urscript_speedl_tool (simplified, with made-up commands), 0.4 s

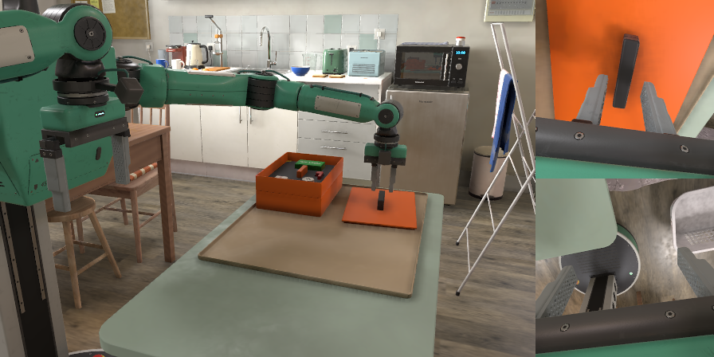R -244 219 627, 0 100 0, -38 0 -93, 110. L 324 440 1264, 0 100 0, 96 0 -27, 37. Base. Camera 510, 0 31 95, 100 0 0

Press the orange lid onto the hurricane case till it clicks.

right: speedl(in_tool([0.000, 0.000, 0.000, 0.00, 0.00, 0.00]), a=5)
right: rq_move(0)
left: speedl(in_tool([0.002, 0.000, 0.040, 0.00, 0.00, 0.00]), a=5)
left: rq_move(169)
set_base([0.000, 0.000, 0.000])
